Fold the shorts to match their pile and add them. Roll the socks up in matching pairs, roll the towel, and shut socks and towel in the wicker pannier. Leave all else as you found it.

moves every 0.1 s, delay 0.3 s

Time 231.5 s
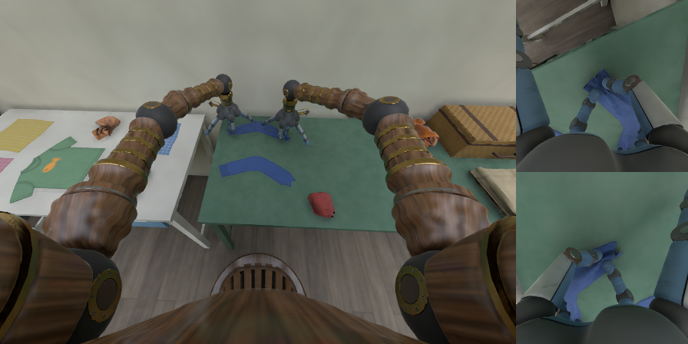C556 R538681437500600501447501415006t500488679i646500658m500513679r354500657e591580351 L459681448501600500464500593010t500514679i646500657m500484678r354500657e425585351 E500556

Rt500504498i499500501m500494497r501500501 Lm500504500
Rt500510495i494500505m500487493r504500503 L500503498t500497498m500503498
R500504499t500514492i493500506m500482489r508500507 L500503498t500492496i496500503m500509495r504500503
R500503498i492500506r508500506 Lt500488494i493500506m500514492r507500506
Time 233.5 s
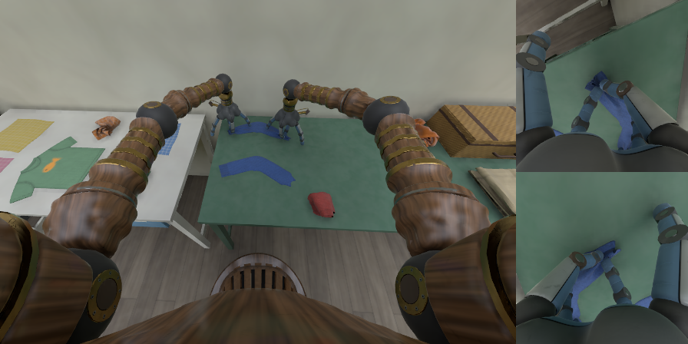C556 R537681437500600501447501415000t500491680i616500677m500510681r384500677e591580351 L459681448501600500464500593000t500507680i617500677m500488679r384500677e425585351 E500556

L500503497
R500503498
hold
hold
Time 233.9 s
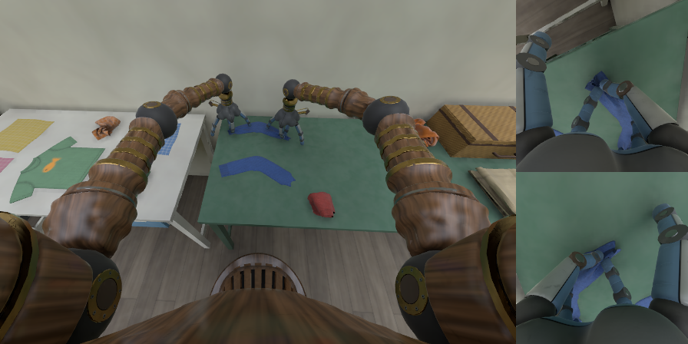C556 R537680437500600501447501415000t500491680i616500677m500510681r384500677e591580351 L459681448501600500464500593000t500507680i616500677m500488679r384500677e425585351 E500556

R499491496 L500491495
R499479494 L500479494
R500471493e505484500 L499471493
R500469491 L500469491500500500500
R499470490 L499469489
R499471489 L499471488
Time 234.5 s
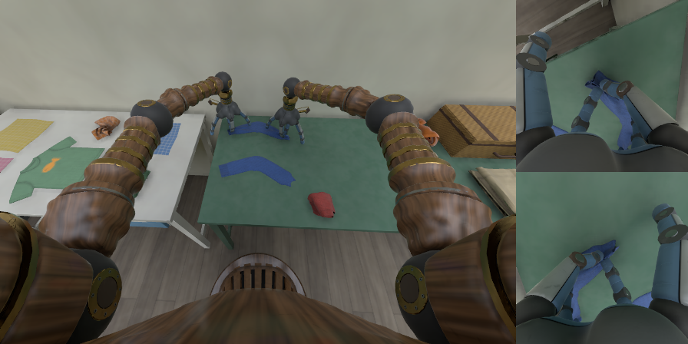C556 R537678435500600500447500415000t500491680i616500677m500510681r384500677e593577350 L459678446500600500464500593000t500507680i616500677m500488679r385500677e421583350 E500556

R499471487 L499471488e489485499
R500472486 L499472486e489485499
R499476484e508486499 L500475484e488488497
R499479482e507487497 L499479482e488492497
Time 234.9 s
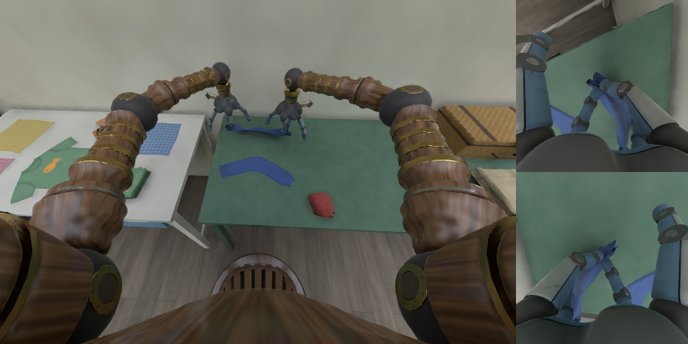C556 R537665432500600501447501415000t500490680i616500677m500510681r384500677e599570349 L459665443500600501464499593000t500507680i616500677m500488679r385500677e412577349 E500556

R499484480e509490495 L498484480e487493496
R499488477 L499488478
R499491474 L499490475
R499491472 L499491472
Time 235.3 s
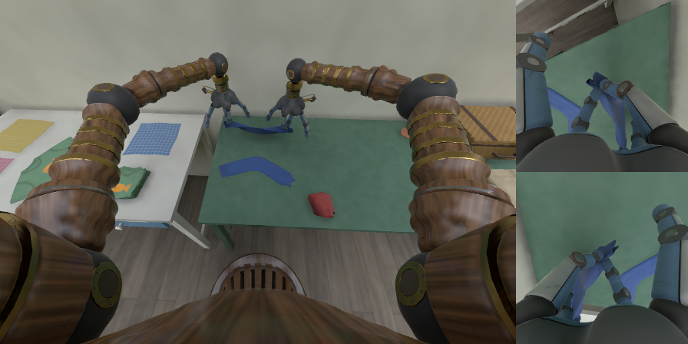C556 R537655426500600501447501415000t500490680i616500677m500510681r384500677e605562347 L459655437500600501464499593000t500507680i616500677m500488679r385500677e404570347 E500556

R499493470e511493494 L498493470
R499494469 L498495470e482497491
R498496469 L498497470e485496492
R499499471e511501494 L498498472
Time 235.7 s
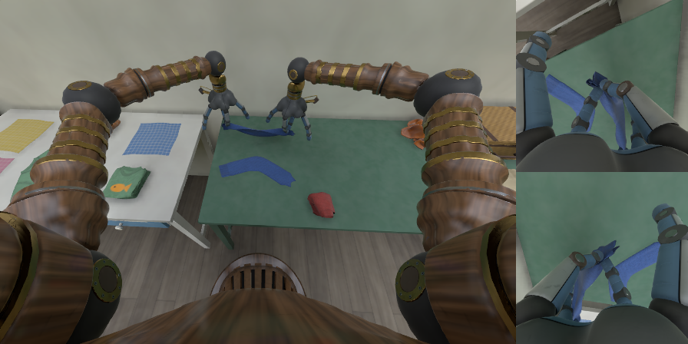C556 R537650415500600501447501415000t500490680i616500677m500510681r384500677e612559344 L458650426500600501464499593000t500507680i616500677m500488679r385500677e394567343 E500556

R499504472e509504495 L499503473
R499510472 L499510473
R498510474 L499510474e489504493
R499514473 L498513474
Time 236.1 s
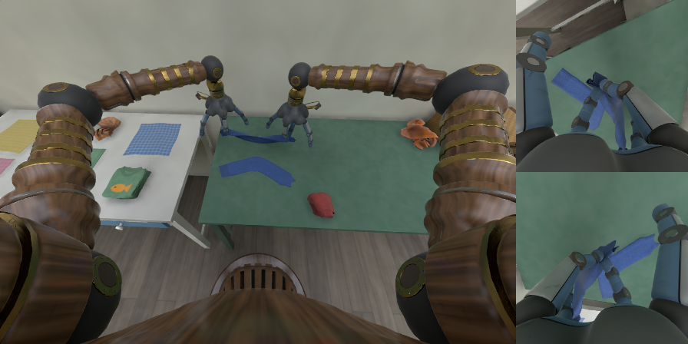C556 R536648402500600501447501415000t500490680i616500677m500510681r384500677e619555341 L458649414500600501464499593000t500507680i616500677m500488679r385500677e385566338 E500556

R499514474 L498514474
R499514475 L499514475
R499515476e504508498 L499515476
R499516476e502507499 L499516477
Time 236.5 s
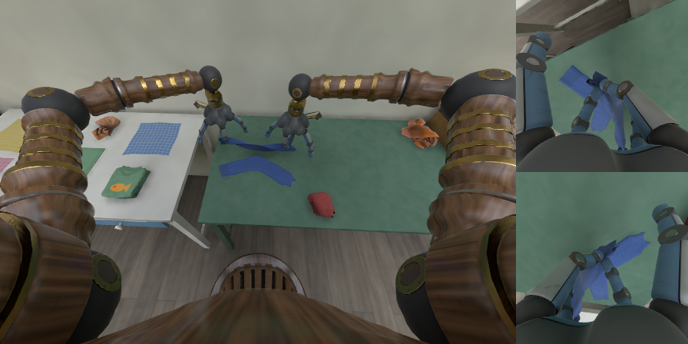C556 R536653390500600501447501415000t500490680i616500677m500510681r384500677e623556338 L457653403500600501464500593000t500507680i616500677m500488679r385500677e379567334 E500556

R499517476499499500500e502508499 L498517477
R499518477 L499518477
R500518479500500500500 L499518479
R499518480 L499518480
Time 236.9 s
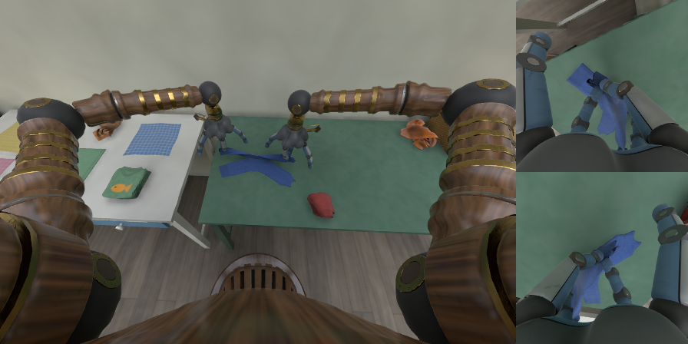C556 R536661380500600501447501415000t500490680i616500677m500510681r384500677e626561336 L457661392500600500464500593000t500507680i616500677m500488679r385500677e374571331 E500556

R499520480 L499520481
R499521481 L499521482e497512496
R500523482e499513500 L499522483e498511497
R500522484 L499521484e499512497
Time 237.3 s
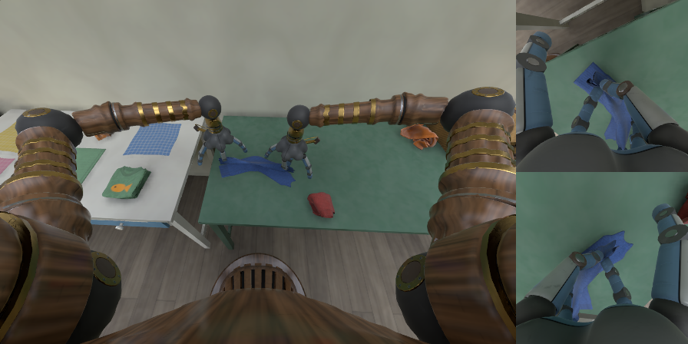C556 R535669371500600500448500415000t500490680i616500677m500510681r384500677e628565335 L457669383500600500464500593000t500507680i616500677m500488679r385500677e371576327 E500556

R500512490 L499513490
R500503496 L500504496
hold
hold
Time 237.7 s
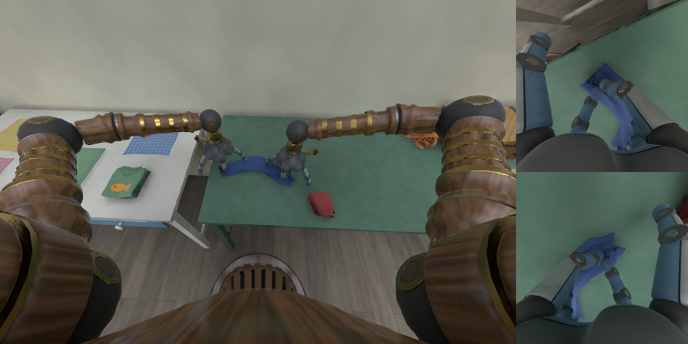C556 R535678364500600500448500415000t500490680i616500677m500510681r384500677e628569335 L456678376500600500464500593000t500507680i616500677m500488679r385500677e369580325 E500556

hold
hold
hold
L500499500
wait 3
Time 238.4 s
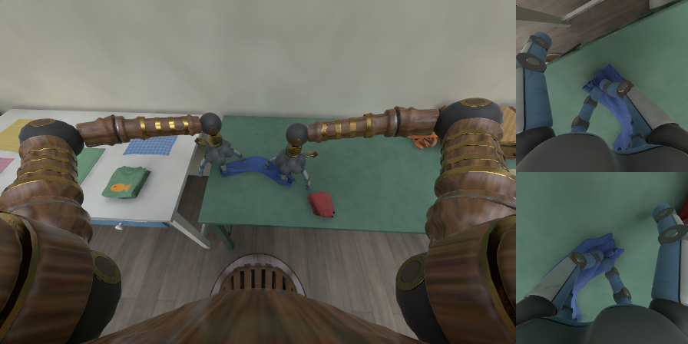C556 R535679363500600500448500415000t500491680i616500677m500510681r384500677e628570335 L456679376500600500464500593000t500507680i616500677m500488679r385500677e369581325 E500556

R500501499 L501501499
R500502499 L501502499
R500502499 L500502499
hold
hold
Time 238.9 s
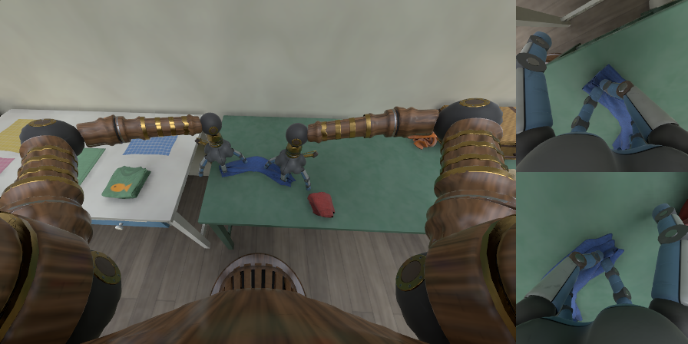C556 R535679363500600500448500415000t500491680i616500677m500510681r384500677e628570335 L456679376500600500464500593000t500507680i616500677m500488679r385500677e369581325 E500556

hold
Rt500511493i502500499m500484490r498500499 Lt500490494i502500499m500514492r498500499
Rt500501497i513500493m500496495r487500493 Lt500501497i513500493m500503496r487500493
Rt500486500i517500491m500513499r483500491 Lt500514499i525500485m500490499r476500485
Rt500483500i522500486m500520500r478500486 Lt500519500i522500486m500484500r478500486
Rt500482500i519500487m500519500r481500487 Lt500519501i516500489m500482502r484500489
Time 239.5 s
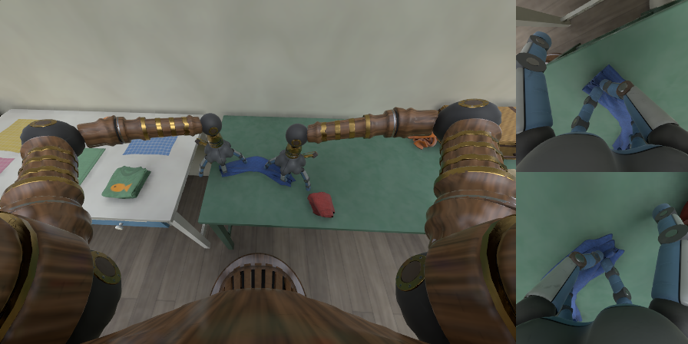C556 R535680363500600500448500415000t500490680i617500677m500510680r383500677e628571335 L456680376500600500464500593000t500508680i617500677m500488679r384500677e369581325 E500556

Rt500492499i514500489m500510500r486500489 Lt500509500i509500492m500490501r491500493
Rm500503500 Li506500495r493500495
hold
Ri504500497r497500497
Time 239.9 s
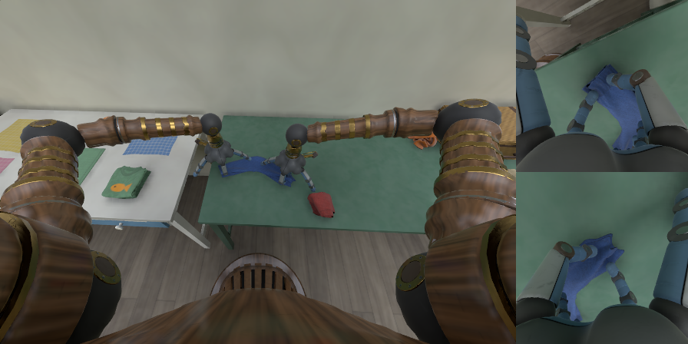C556 R535680363500600500448500415034t500473679i642500661m500526679r358500661e628571335 L456680376500600500464500593034t500527679i642500661m500474679r359500662e369581325 E500556

hold
Ri503500497r495500496
hold
Rr497500497
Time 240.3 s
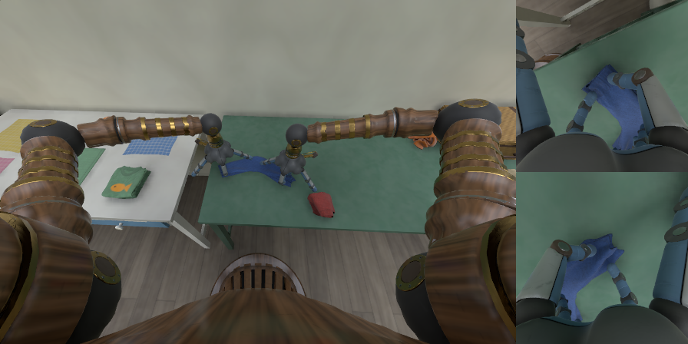C556 R535680363500600500448500415037t500472679i644500659m500528679r357500661e628571335 L456680376500600500464500593036t500528679i646500657m500472679r354500657e369581325 E500556

hold
hold
hold
hold
Rr501500501
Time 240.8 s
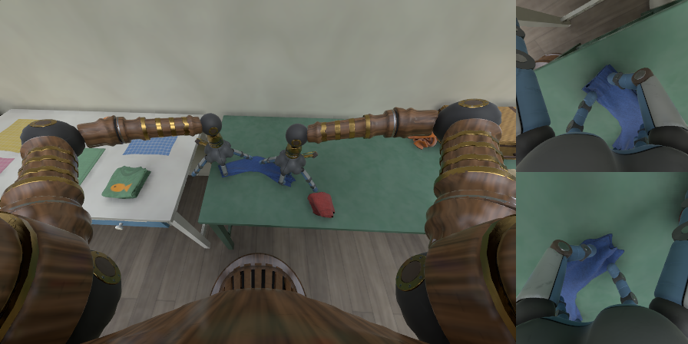C556 R535680363500600500448500415037t500472679i646500657m500528679r354500658e628571335 L456680376500600500464500593036t500528679i646500657m500472679r354500657e369581325 E500556

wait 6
R500481498t500504500m500496500 L500481499
R500464498500501500500t500502499i499500501m500496498 L500464499
R500468499500507500500t500501500m500498500 L498462501
R500482499500512500500t500501499m500498499 L496471503e498482501
R500489500500515500500t500504499i497500503m500494498r503500503 L494477508
R500491500500516500500t500500501i501500500m500501500r499500500e499496501 L492479512
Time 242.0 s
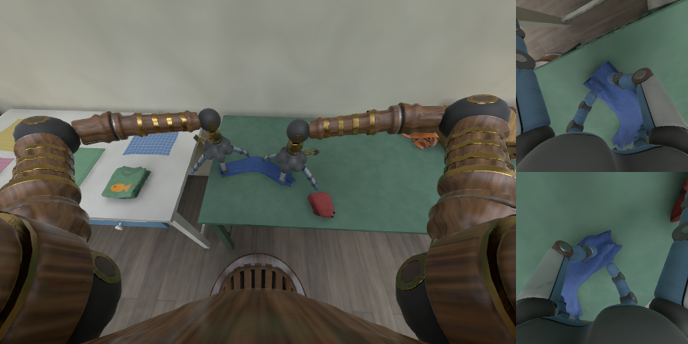C556 R535675363500600500448500415033t500474679i646500657m500526679r354500658e629566334 L456675376500600500464500593036t500528679i646500657m500472679r354500657e368577324 E500556

R500492499500516500500t500501500i499500501m500497499r501500501 L490482514
R500493498500516500500t500500501i501500499m500502502r499500499 L488483517
R500494498500516500500t500502499m500499500 L487484519
R500496499500516500500t500505498i499500501m500494497r501500501 L486486519
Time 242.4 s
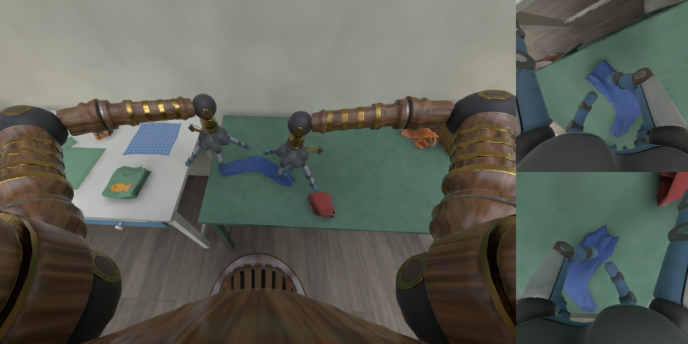C556 R535667363500600500433500426026t500476678i645500659m500522677r355500659e630564334 L454662379500600500464500593036t500528679i646500657m500472679r354500657e366571325 E500556

R500497499500515500500t500500501i502500498m500501501r498500498 L486487519e502493502
R500498499500515500500 L487488519e503491503
R500498499500516500500 L488488519
R501499499500516500500t500499500i503500497r497500497 L488489518
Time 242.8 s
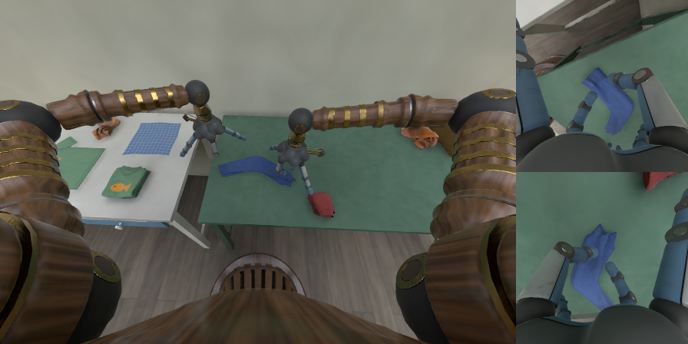C556 R535664363500600500417500445026t500477678i644500659m500523678r356500659e631564333 L449655386500600500464500593036t500528679i646500657m500472679r354500657e366567324 E500556

R501499499500515500500 L488489517
R500500499500515500500e501503500 L488489517
R500500498500516500500i504500496 L487489518
R501500498500516500500r496500496 L487489518
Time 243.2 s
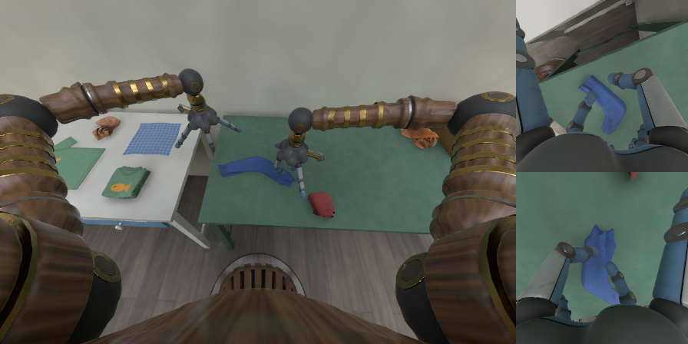C556 R535663363500600500406500466028t500476679i643500660m500523679r357500660e631565333 L443650395501600500464500593036t500528679i646500657m500472679r354500657e366564325 E500556

R501499498500516500500 L487490519
R501500498500515500500 L487490519e509495508
R501500498500515500500 L487491519
R501500498501516500500 L487492520
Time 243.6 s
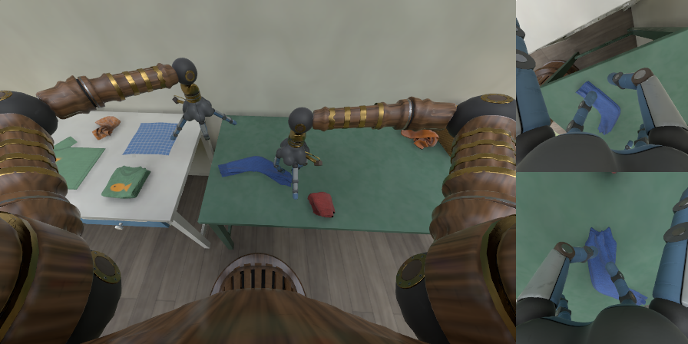C556 R535663363500600500401500490028t500476679i643500660m500524679r357500660e632566332 L437646403501600500464501593036t500528679i646500657m500472679r354500657e367563326 E500556

R501501498501516501500e500505499 L487493520
R501501499500515501500 L486492521
R502501498500515500500 L486493521
R502501498500516500500 L486495521
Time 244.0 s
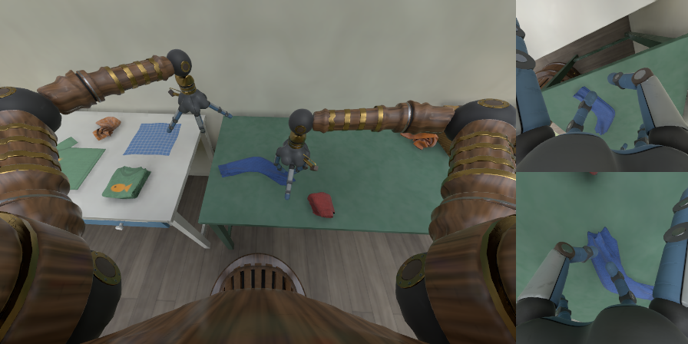C556 R536664362500600500401500514028t500476679i643500660m500524679r357500660e632569332 L431643412501600500464501593036t500528679i646500657m500472679r354500657e370562328 E500556

R501501498500516500500 L486495522e515500511
R502501498500515500500e500504500 L486496520e514498511
R501501498500509500500 L492497512
hold
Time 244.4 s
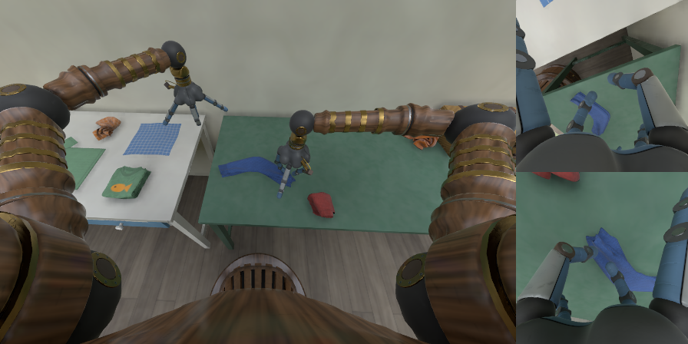C556 R536665362500600500408500540028t500476679i643500660m500524679r357500660e633571331 L424640423501600499464501593036t500528679i646500657m500472679r354500657e374562331 E500556

hold
hold
R503505498501500501500t500499500m500501500 L500499499
R505512497502500502500
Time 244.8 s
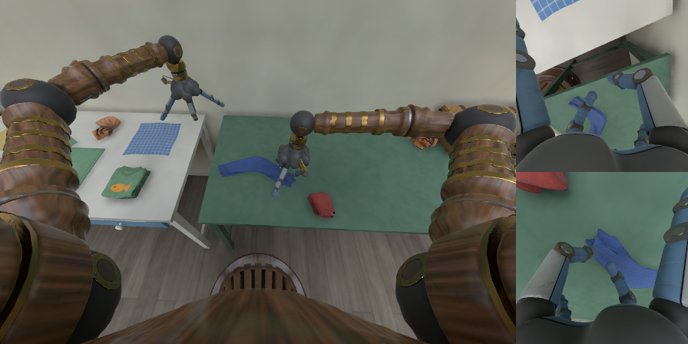C556 R537665361500600500415500553028t500476679i643500660m500524679r357500660e634571330 L420639428501600500464501593036t500528679i646500657m500472679r354500657e377560333 E500556

R505514496502500503500
R505514496501499503500
R504514497502499503500
R502514498502500503500
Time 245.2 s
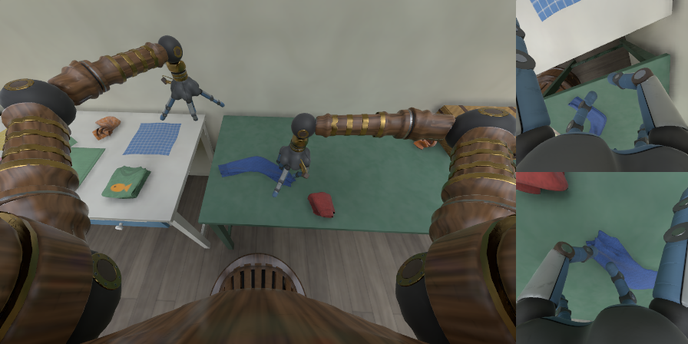C556 R538668361499600501415498553029t500475679i643500660m500524679r357500660e635573329 L420639428500600500464500593036t500528679i646500657m500472679r354500657e377560333 E500556

R502514498
R501515499501500501500e499508499
R500515499
R500513499
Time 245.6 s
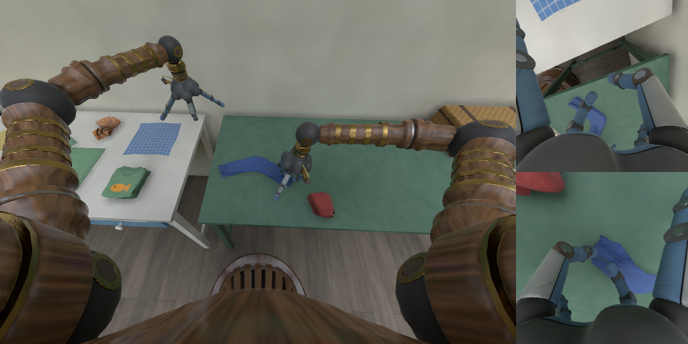C556 R539673360495600503415494552030t500475679i643500660m500524679r357500660e639579325 L420639428500600500464500593036t500528679i646500657m500472679r354500657e376560333 E500556

R500507499
R500502499
Rm500501500
hold
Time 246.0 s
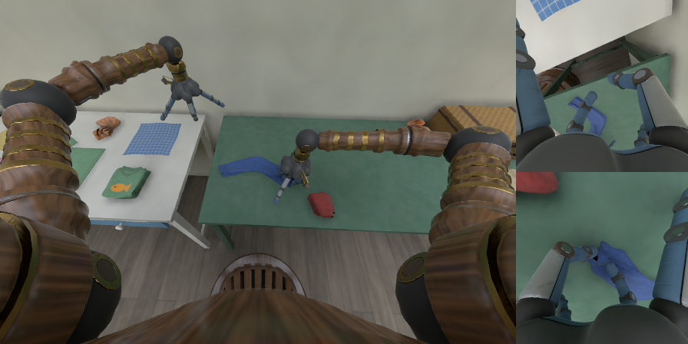C556 R539681360493600504415492552030t500475679i643500660m500524679r357500660e639582324 L420639429500600500464500593036t500528679i646500657m500472679r354500657e376561333 E500556

Rt500502500i503500498m500498500r497500498
R499501500t500504500m500496500
R498501501501501501500t500504500
R498501501t500504500m500496500
R499501501501500501500t500504501m500496501
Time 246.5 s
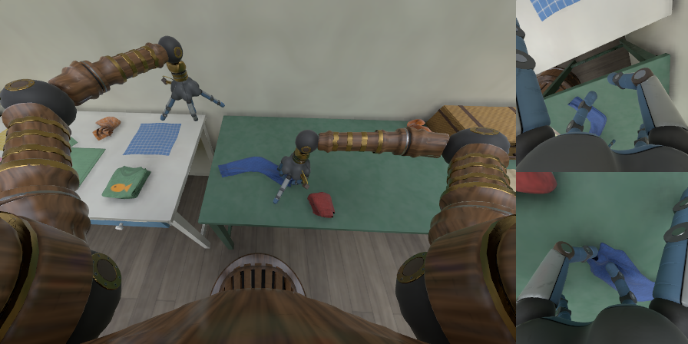C556 R539681360493600504415492552029t500476679i644500660m500524678r356500660e639583324 L420639429500600500464500593036t500528679i646500657m500472679r354500657e376561333 E500556

R499501501501500502500t500504501
R499501500501500502500t500504501m500496501
R498502500501500502500t500505500m499495500
R498502501501500502500t500505500m499495500
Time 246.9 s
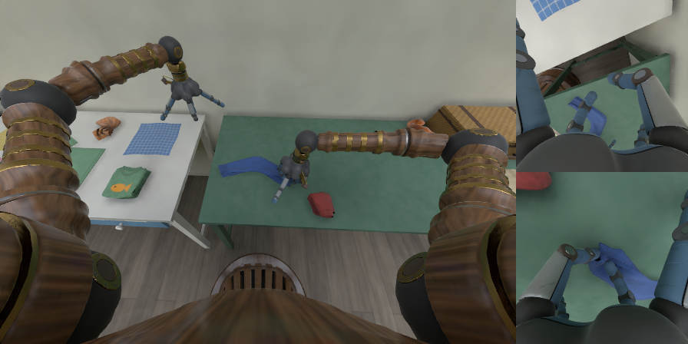C556 R538681361492600505415491552019t500481678i646500658m500519678r354500658e639583324 L420639429500600500464500593036t500528679i646500657m500472679r354500657e376561333 E500556

R498502501501500502500t500505500m500495500
R499502500502500502500t500505500m500495500
R499502500502500503500t500505500m500496500
R499502500502500504500t500506499m499500500
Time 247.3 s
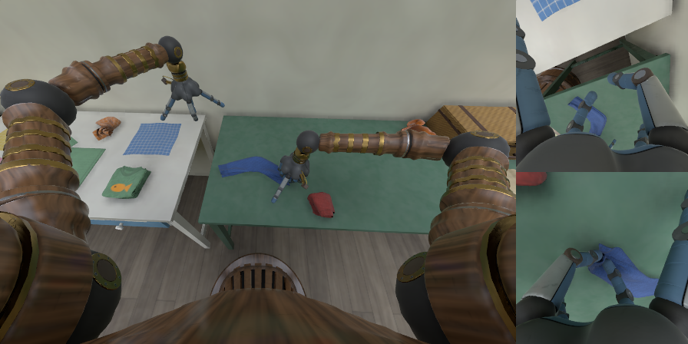C556 R537681362489599507416487552006t500488679i646500657m500513679r354500657e640585323 L420639429500600500464500593036t500528679i646500657m500472679r354500657e377561333 E500556

Rt500505497i499500501m500494497r501500501
R499503500501500501500t500508495i494500505m500488494r506500505
R499502500t500510494i492500506m500484492r508500506
Ri492500506r508500506
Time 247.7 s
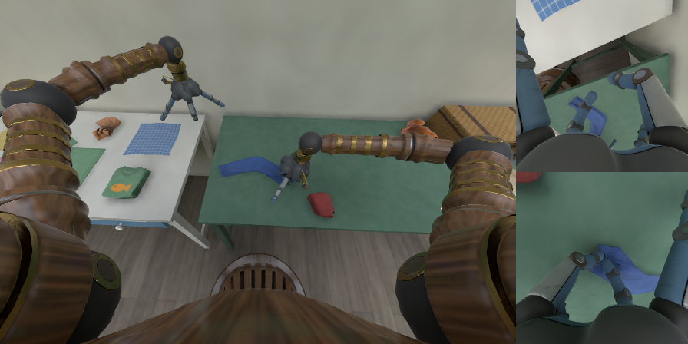C556 R536681362485598509416482552001t500491680i646500657m500511680r354500657e642586321 L420639429500600500464500593036t500528679i646500657m500472679r354500657e376561333 E500556

Ri492500506m500485492r508500506
Ri492500506r508500506
R499501500500500499500i492500505r508500505
R497496501497500494500i492500505r508500505
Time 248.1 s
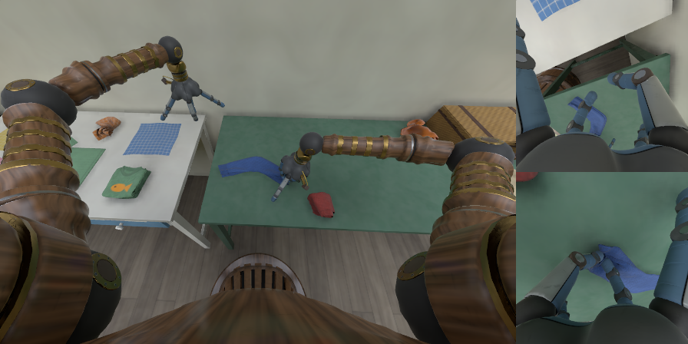C556 R536681362484598510416481552000t500491680i639500663m500511680r361500663e642586320 L420639429500600500464500593036t500528679i646500657m500472679r354500657e377561333 E500556

R495489503493500489500i492500505r508500505
R492485504491500487500i492500505r508500505
R491486504491500486500i491500505r509500505e460480537
R491488505491500486500i491500504r509500504e458480535
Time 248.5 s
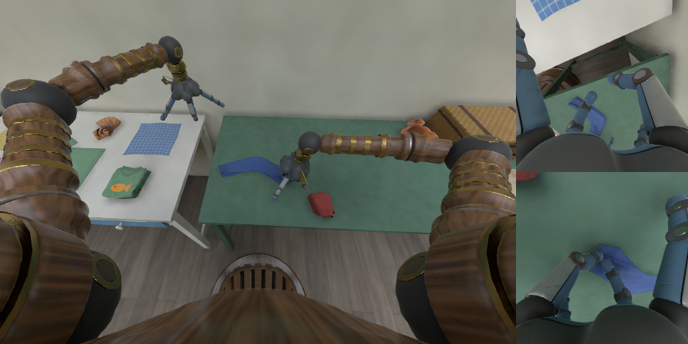C556 R536681363487599508416485552000t500491680i629500669m500510680r371500669e640585323 L420639429500600500464500593036t500528679i646500657m500472679r354500657e376561333 E500556

R490490505491500486500e455486532
R490494506492500486500
R490498506492499486500
R489501506491499486500i499500501r501500501
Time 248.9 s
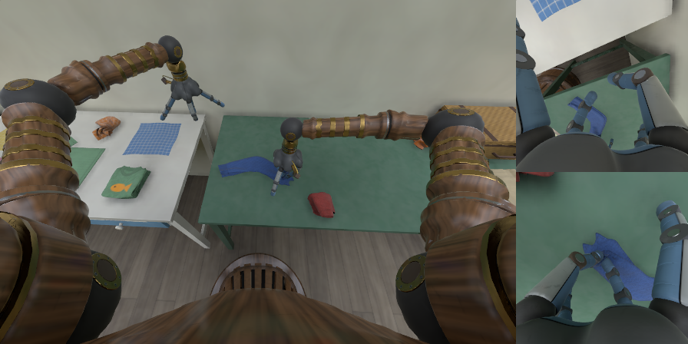C556 R534676364505600497415506552000t500490680i621500675m500510680r379500675e624576337 L420639428500600500464500593036t500528679i646500657m500472679r354500657e377560333 E500556

R489502507491500486500
R489504507492500487500
R490506506493500488500
R490509506494500489500
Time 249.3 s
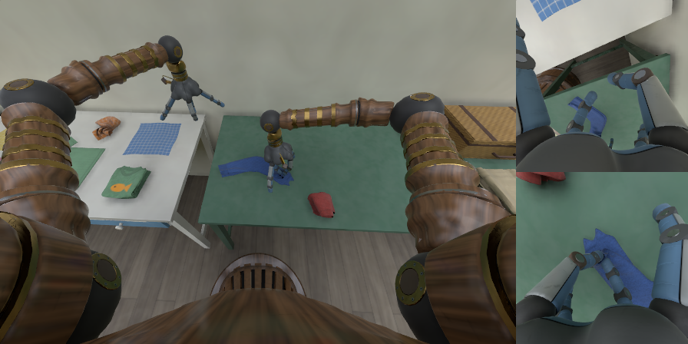C556 R530674366525595484418530550000t500490680i616500676m500510680r384500676e604574348 L420639428500600500464500593036t500528679i646500657m500472679r354500657e377560333 E500556

R491512505495500490500
R495509503497500494500
hold
hold
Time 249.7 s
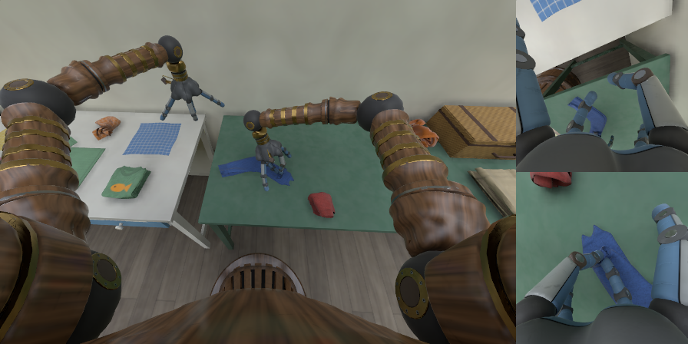C556 R525676369545585472428553544000t500490681i615500677m500510680r385500677e584578353 L420639428500600500464500593036t500528679i646500657m500472679r354500657e377560332 E500556

R501499498
Re496497501
hold
hold
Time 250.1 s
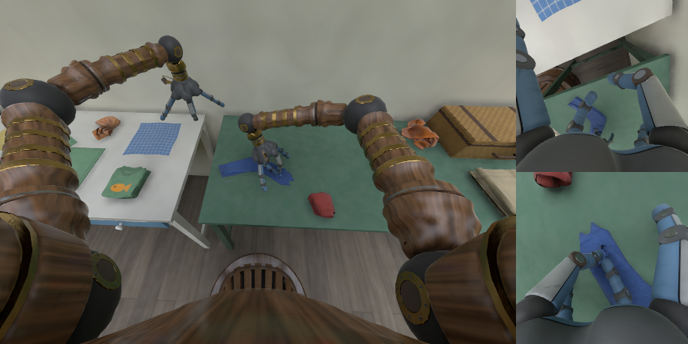C556 R524678370549581469431558543000t500490681i615500677m500510680r385500677e578580353 L420639428500600500464500593036t500528679i646500657m500472679r354500657e377560332 E500556

R498499501
R496499503500499500500
R497499502
hold
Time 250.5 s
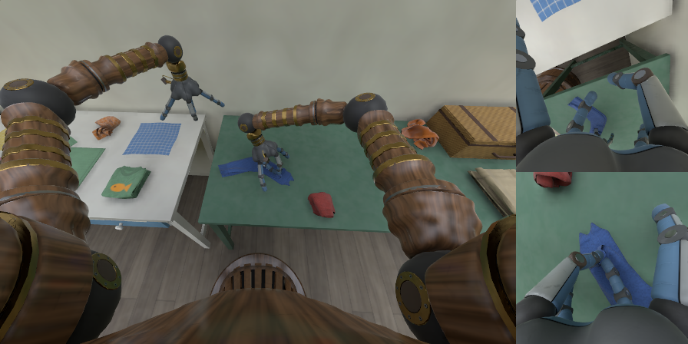C556 R524678370549582470431558543000t500490681i615500677m500510680r385500677e578579354 L420639428500600500464500593036t500528679i646500657m500472679r354500657e377560332 E500556

hold
hold
hold
hold
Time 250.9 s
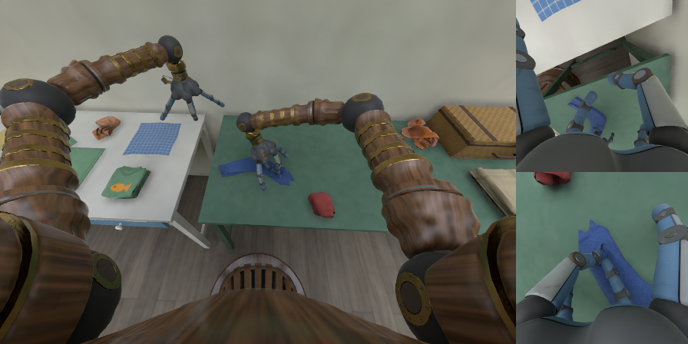C556 R522678371550581470430558542000t500490681i615500677m500510680r385500677e576579354 L420639428500600500464500593036t500528679i646500657m500472679r354500657e377560332 E500556

hold
R502500499
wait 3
R501499499504501505500t500510494i503500498m500488493r497500498
R502499498508501511500t500501496i515500492m500498496r485500492
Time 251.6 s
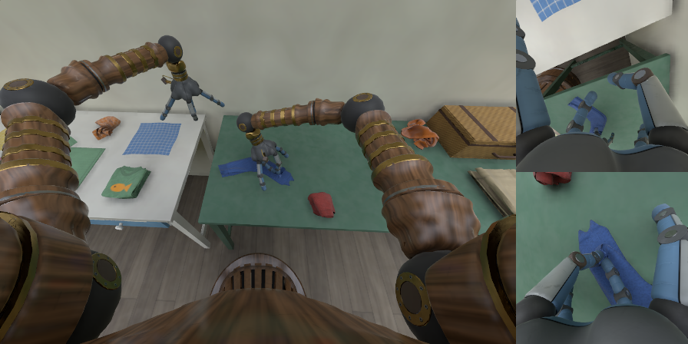C556 R523678371550581470430558542000t500490681i615500677m500510680r385500677e576579354 L420639428500600500464500593036t500528679i646500657m500472679r354500657e377560332 E500556

R502499498509500514500t500490499i522500488m500509499r478500488
R500499499509500514500t500485501i520500488m500513500r480500488
R499498500508500514500t500487500i516500488m500514501r484500488
R500498500508500514500t500495499i507500494m500508501r493500494
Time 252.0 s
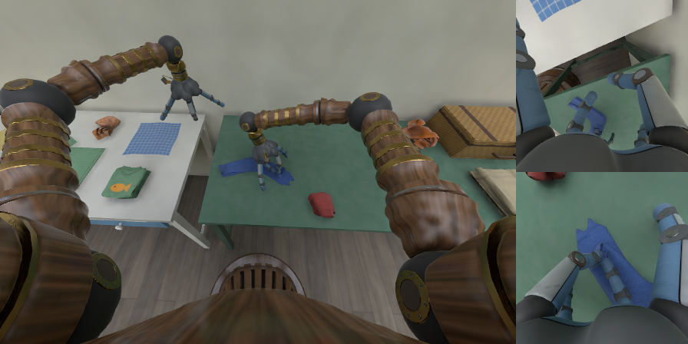C556 R523678371543586474427550546000t500490680i619500675m500510679r381500675e583578353 L420639428501600500464500593036t500528679i646500657m500472679r354500657e377560332 E500556

R500498500509500514500t500500499i505500496m500503501r495500496e536501487
R500498499509500514500
R500498499508500513500t500501500i507500494m500499500r493500494
R499499500506500512500t500504498i504500497m500494497r496500497
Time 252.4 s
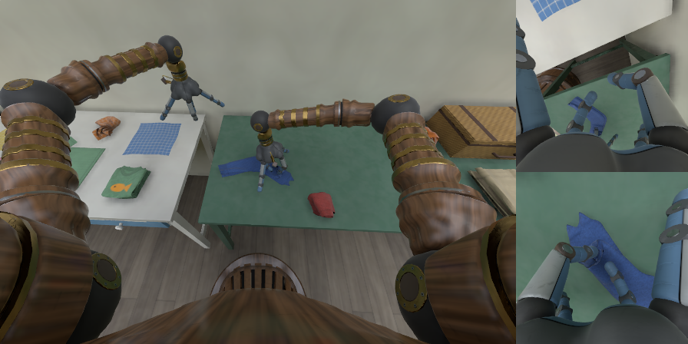C556 R521678372524596486418528550027t500476679i638500664m500522678r362500664e598578349 L420639428500600500464500593036t500528679i646500657m500472679r354500657e377560332 E500556

R498499501504500507500t500501500i504500496m500499500r496500496
R498499501t500499500i502500498m500501500r498500498
Rt500498501
hold
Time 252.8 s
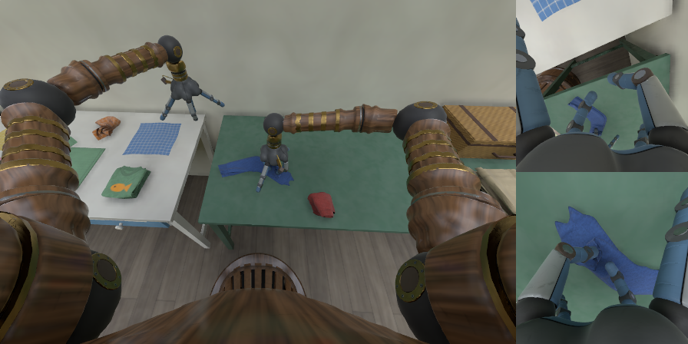C556 R520678372507600496415508552026t500477679i644500660m500523679r356500660e612579343 L420639428500600500464500593036t500528679i646500657m500472679r354500657e376560333 E500556

hold
hold
R501492499499500499500e494493504
R500485499498500497500
